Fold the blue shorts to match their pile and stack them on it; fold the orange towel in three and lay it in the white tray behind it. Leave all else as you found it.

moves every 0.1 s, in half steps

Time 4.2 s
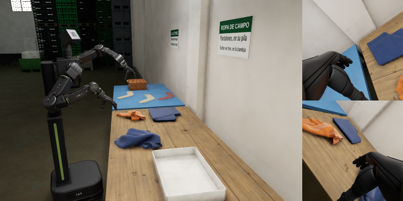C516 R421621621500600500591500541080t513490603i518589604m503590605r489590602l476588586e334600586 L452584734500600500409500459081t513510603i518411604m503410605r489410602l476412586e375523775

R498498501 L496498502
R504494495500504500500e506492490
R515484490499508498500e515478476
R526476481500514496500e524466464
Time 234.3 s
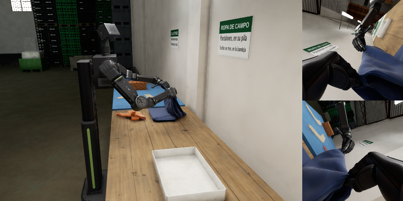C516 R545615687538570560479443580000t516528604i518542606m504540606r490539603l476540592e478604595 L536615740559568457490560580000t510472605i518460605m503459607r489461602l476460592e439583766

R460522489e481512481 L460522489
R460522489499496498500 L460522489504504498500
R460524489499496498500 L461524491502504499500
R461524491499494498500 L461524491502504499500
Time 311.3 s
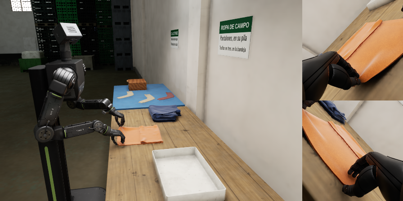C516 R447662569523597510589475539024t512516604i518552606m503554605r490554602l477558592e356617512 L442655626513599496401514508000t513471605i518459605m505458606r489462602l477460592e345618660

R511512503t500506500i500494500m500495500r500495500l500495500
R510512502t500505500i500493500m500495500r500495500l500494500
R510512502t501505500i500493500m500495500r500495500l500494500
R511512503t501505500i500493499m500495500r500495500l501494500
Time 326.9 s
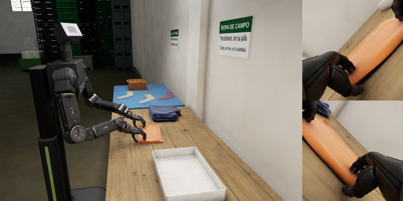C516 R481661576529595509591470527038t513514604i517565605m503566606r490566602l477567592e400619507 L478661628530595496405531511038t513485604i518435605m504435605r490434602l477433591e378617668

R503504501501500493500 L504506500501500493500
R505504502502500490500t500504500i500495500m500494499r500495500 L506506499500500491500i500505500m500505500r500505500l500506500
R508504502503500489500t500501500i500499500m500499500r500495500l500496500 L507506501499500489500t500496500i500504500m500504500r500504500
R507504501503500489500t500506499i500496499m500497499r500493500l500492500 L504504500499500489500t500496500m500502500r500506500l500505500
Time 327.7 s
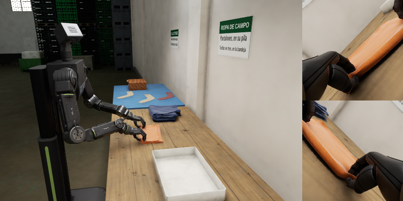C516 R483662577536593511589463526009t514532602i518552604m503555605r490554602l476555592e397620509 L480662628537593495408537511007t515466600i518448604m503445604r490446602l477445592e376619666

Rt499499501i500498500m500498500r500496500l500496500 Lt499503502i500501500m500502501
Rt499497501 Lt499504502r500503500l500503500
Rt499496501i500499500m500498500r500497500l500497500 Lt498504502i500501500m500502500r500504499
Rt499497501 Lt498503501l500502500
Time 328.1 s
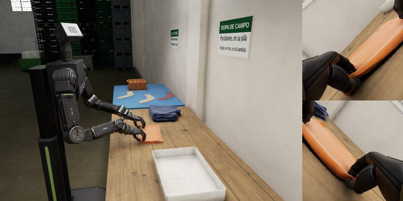C516 R483662577536593511589462526012t513528603i518552605m503554605r489550603l476551592e397620509 L480662628537593496408537511012t514471603i518447604m503446605r489449602l477449592e376619666

R500500500499500503500t500501500i500498500m500498500 L500498500500498504500t499499500i500502500m500502500
R504496500496500514500t501508498i500495499m500496499 L504494500500498513500t500492498i500505499m500504499r500502500l500501500
R507494501494500523500t501514496i500492498m500495499r500498499l501499500 L509492500503500523500t500489497i500507499m500505499l500501500
R508492502492500527500t501511496i500493498 L509494500503500528500t500491497r500502500l500501500
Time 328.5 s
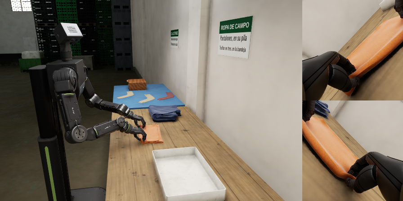C516 R483661577528596508592470527007t514531603i518550605m503552605r489549602l477550592e401620509 L481661628529596497405530511007t514468603i518450605m503448605r489451602l477450591e379618667

R508494502493500524500t500508498i500495499r500498500l500498500 L508494498504500525500t499494498i500505499r500502500l500502500
R504494503495500516500t500504499r500498500 L504496498502500517500t499497499i500503499r500503500l500502500
R501496502497500511500t500502500i500497500e524492498 L502496499501500511500t499499500i500502500m500502500
Rt500501500i500498500r500498500l500498500 Lt499500500i500501500m500501500
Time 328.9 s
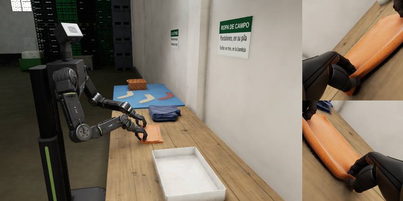C516 R484661577519598505594480528008t514530603i518550605m503551605r489547602l476548592e406618509 L481661627520598498403520511008t515470603i518450605m503449605r489453603l476452591e385616668

R500498500t499500500i500499500m500498500r500498500 Lt498501500l500501500
Rr500498500
Rt499500500 Lt498500500
Lt499500500i499500500
Rt499500500
Rl500499500
Rt500503500i500499500m500498500 Lt499497500i500501500m500501500
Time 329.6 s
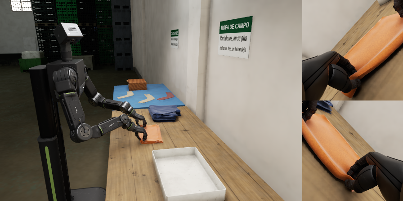C516 R484661577518598505594481528009t513527604i518549605m503550605r489545602l476546592e407618509 L481661627519598498402519511010t514472604i517450605m503450605r489454603l476453591e385615668

R500500500501500497500t501513496i499494498m501496498 L500498500499500498500t500488497i500506498m500504499
R503500501t502524490i499488495m501493497r500499500 L502498499500500496500t502477491i500512496m500506498
R503500501502500495500t503530485i499484493m501490496 L504498500t503471485i500516493m500509496r500502500l500501500
R503498501502500495500i499484493 L504500498499500494500i499516493
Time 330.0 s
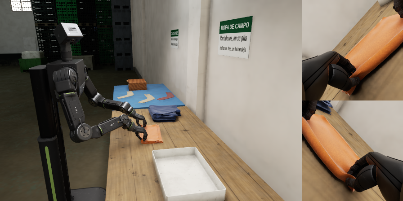C516 R485660577520598506594479528004t514532603i518548605m504550606r489545603l476546592e407618509 L482660627521598498403521511003t515467603i519452605m503451604r489455603l476453591e385616668

R503498501502500495500l500499500 L502500499499500494500m501509497l500502500
R502500499502500495500i498483493m500490495r500498500 L500500500499500494500t502474486i498516493r500502500
Rt503527486m500489495l500498500
R500500500r500497499 Lt503474486i503517493l501501500
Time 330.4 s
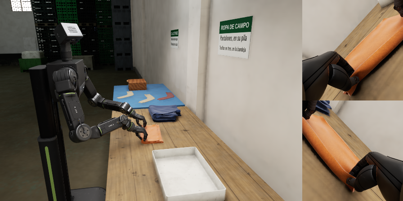C516 R485660577523597507593476527003t512532603i513548605m503549606r489544603l476545592e406618509 L483660627524597497404524511002t513467603i513451605m503452605r489456603l476455591e384616668

Rt505528485i503482492 Lm500509496
hold
Li500518493r500501499l500501500
Rm501489495l501499500 Lt502473486m501509496
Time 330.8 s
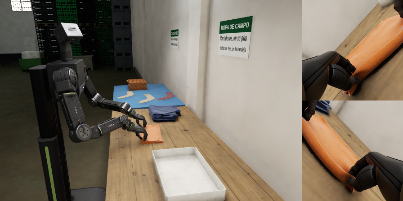C516 R485660577523597507593476527003t513532603i516548605m503549606r489543602l476544592e406618509 L483661627524597497404524511002t516467603i519452605m503452605r489457602l477456592e384616668

hold
Lm501509496r500501500l500501500
Lt500472485m501510496
Lr500502500l500501500
R500496500 L499496498i495518492
R500490500 L502488499t499471485
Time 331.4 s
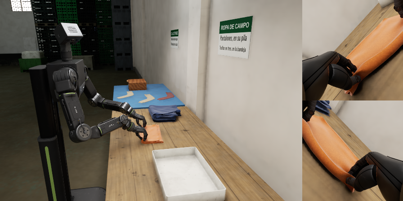C516 R485660577523597507593476527003t513532603i516548605m504549606r489543602l477543592e406618509 L483660627524597497404524511002t517467603i519452606m504454605r489459602l477457592e384616668

R503482501 L504480498e510492510
R504476500 L504474500l500501500
R504470500i500481492 L504470500i501520491
R504468500 L504468503t501472484
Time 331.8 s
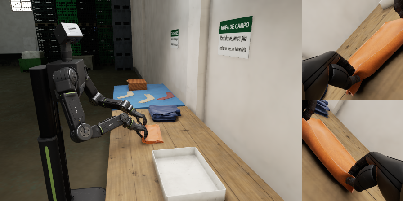C516 R486656577523597507593476527003t513533603i517549606m504549606r489543602l477543592e407618508 L484656627524597497404524511001t516466604i515451606m503454605r489459602l477458592e385615669

R504466500 L505466502m500510495
R505464502t503529485r500498500 L505464502
R505464502 L505464502
R505464502 L505464502i501521491r500501500
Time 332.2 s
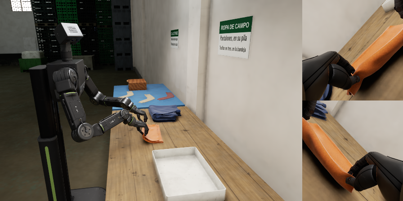C516 R488650578523597507593476527003t514533604i517549606m504549606r489543603l477543592e409617508 L485650628524597497404524511001t515466604i515451606m501454605r489459602l477458592e387614671

R504466500m500489495l500499500 L505466502
R504468500i499480491r501498499 L504468500
R504470500 L504470500t501471484
R504474500 L504474500
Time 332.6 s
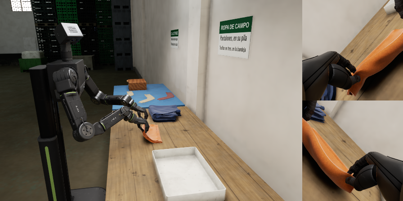C516 R489645578523597507593476527003t514533604i519548606m503549606r489542603l477542592e411616508 L486645628524597497404524511001t517466604i518451606m501454605r489460602l477458592e389613672

R503480501m501488494 L503478501
Ll500501500
Rt503530484
hold
hold
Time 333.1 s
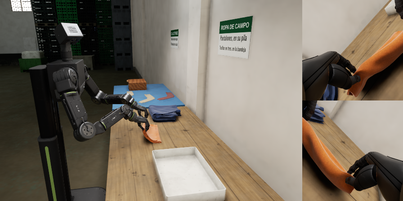C516 R489643578523597507593476527003t514533604i519549606m502548606r489542603l477542592e412616508 L486643628524597497404524511001t517466604i518451606m501454605r489460602l477459592e390612672

R504490500 L502492499
R512484501501498497500 L505484502501498497500
R519476501501496497500 L510478502
R522474502501496497500 L513474502500496496500
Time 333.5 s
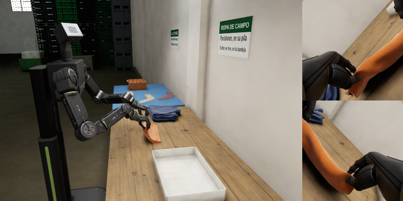C516 R491641578524597507593475529003t514533604i519549606m502548606r489542603l477542592e414615508 L488641628525597498404525510001t517466604i518451606m501454605r489460602l477459592e391612672

R524472503501496497500 L514472501
R524470503503496496500 L514470501500496496500
R525468505502496495500 L515468503500496496500
R527466504502496495500 L517466502500494496500
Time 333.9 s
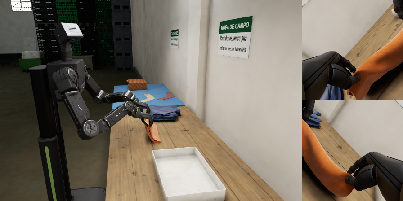C516 R496636579526596509591473531003t514533604i519549606m502548606r489542603l477542592e417613509 L491636629527596498404527508001t517466604i518451606m501454605r489460602l477459592e393611671

R527464504500494496500 L520464503500494496500
R529462503503494496500r500497500 L520462503500494496500
R529462503503494496500e533480498 L520460503500494496500
R529460503502496495500 L520460503500494496500
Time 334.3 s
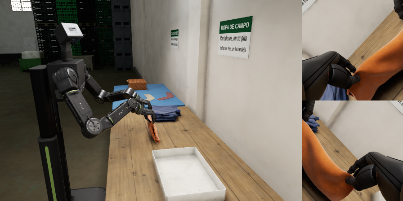C516 R501630580527596511590471533003t514533604i519549606m502548606r489541603l477542592e422611509 L495630629529596499405529504001t517466604i518451606m501454605r489460602l477459592e396610670

R529460503502496495500 L522460504500496496500
R528458501 L524458503500498496500
R529458503502498495500 L524460503500498496500
R527458504 L524458503500500496500
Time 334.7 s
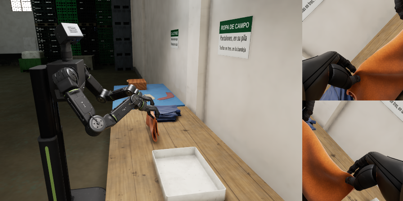C516 R507623580530595512588468535003t515533604i519549606m502548606r489541603l477542592e427608509 L499623630532595499405532503001t517466604i518451606m501454605r489460602l477459592e400609669

R527458504 L522458504500500496500
R524458503503500496500 L522458504499500494500
R524460503502500495500 L522460504
R522460502 L522460504500500496500
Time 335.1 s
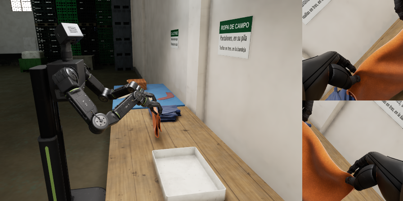C516 R512616581532594513588466534003t515533604i519549606m502548606r489541603l477542592e431605511 L504616631534594499406534503001t517466604i518451606m501454605r489460602l477459592e404606669

R522462502 L522462502500500496500
R520462503503500496500 L522462502e528480501
R520466503 L522466502500500496500
R517466502502500495500 L520466503
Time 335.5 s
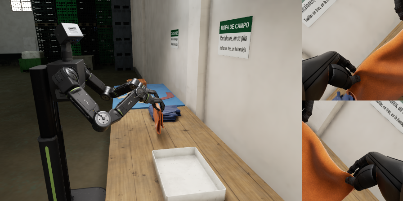C516 R515610582533593513587464534003t515533604i519549606m502548606r489541603l477542592e434603513 L508610631536593499407536503001t517466604i518451606m501454605r489460602l477459592e409604669

R516470500 L517468502500500496500
R512472501 L514472501
R507480501 L509480500
L504490500
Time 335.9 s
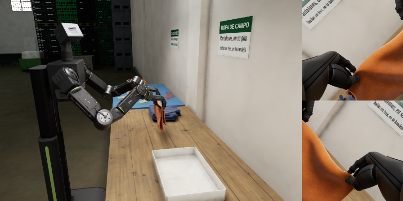C516 R518606582534593514587463534003t515533604i519549606m502548606r489541603l477542592e437601514 L511606631537593499407537503001t517466604i518451606m501454605r489460602l477459592e412601669

hold
hold
hold
hold
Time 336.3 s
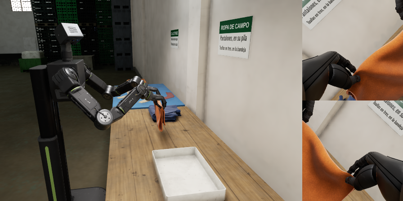C516 R518606582534593514586463534003t515533604i519549606m502548606r489541603l477542592e437601514 L511606632537593499407537503001t517466604i518451606m501454605r489460602l477459592e412601669

hold
R497498499
hold
hold
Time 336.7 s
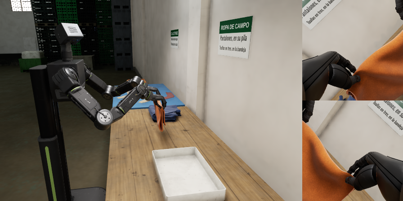C516 R518606582534593514586463534003t515533604i519549606m502548606r489541603l477542592e437601514 L511606631537593499407537503001t517466604i518451606m501454605r489460602l477459592e412601669

hold
hold
hold
hold
B500499500
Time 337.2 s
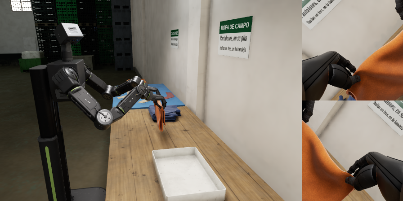C516 R518606582534593514586463534003t515533604i519549606m502548606r489541603l477542592e437601514 L511606631537593499407537503001t517466604i518451606m501454605r489460602l477459592e412601669

B500494500
B501487500
B502479500
B503472500
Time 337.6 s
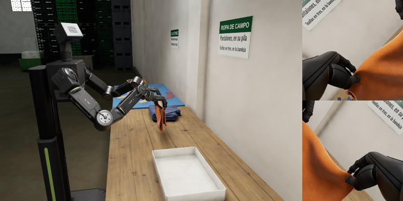C516 R519606576534593513586463534003t515533604i519549606m502548606r489541603l477542592e438601509 L512606626537593499407537503001t517466604i518451606m501454605r489460602l477459592e413601664

B503464500
B504457500
B504451500
B505446500
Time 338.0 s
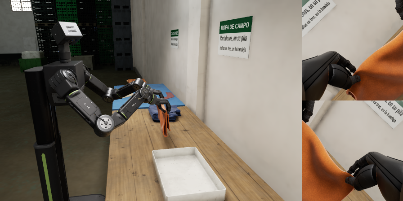C516 R524606557534593513586463534003t515533604i519549606m502548606r489541603l477542592e443601492 L517606607537593499407537503001t517466604i518451606m501454605r489460602l477459592e418601646

B505442500
B505438500
B505435500
B506432500
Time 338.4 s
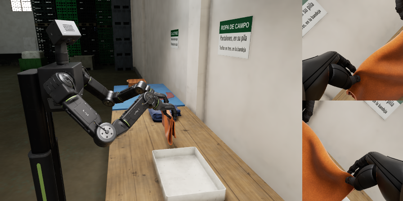C516 R531606531534593513586463534003t515533604i519549606m502548606r489541603l477542592e449601466 L524606581537593499407537503001t517466604i518451606m501454605r489460602l477459592e424601621

B506430500
B506430501
B506431501
B506432500
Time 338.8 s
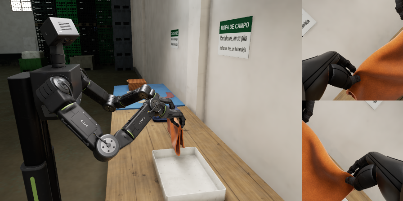C516 R538606502534593514586463534003t515533604i519549606m502548606r489541603l477542592e457601437 L531606551537593499407537503001t517466604i518451606m501454605r489460602l477459592e431601592

B506435500
B506438500
B505442500
B504446500
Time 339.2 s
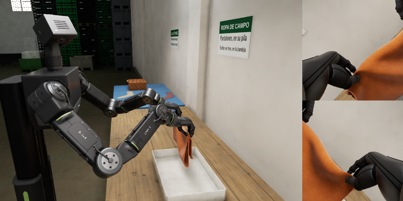C516 R545606476534593514586463534003t515533604i519549606m502548606r489541603l477542592e463601411 L538606526537593499407537503001t517466604i518451606m501454605r489460602l477459592e438601566

B504452500
B504458500
B503465500
B502472500
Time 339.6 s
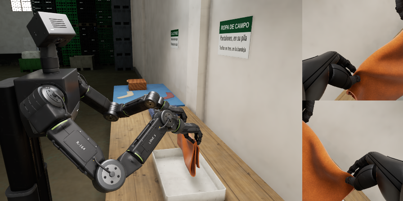C516 R549606459534593514586463534003t515533604i519549606m502548606r489541603l477542592e468601393 L542606509537593499407537503001t517466604i518451606m501454605r489460602l477459592e443601548

B502479500
B501487500
hold
hold
